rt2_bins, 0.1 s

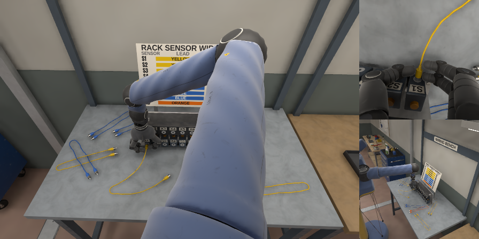R 783 -103 36, 5 -1 -100, -7 100 -1, 14, tips 0 -19 158, 15 17 159, -15 17 160. Base. Camera 157 -264 853, 72 -1 -70, -2 -100 0

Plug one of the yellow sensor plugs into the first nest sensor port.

0 128 128 128 128 128 128 213 128 128 128 128 127 128 128 127 129 128 128 128
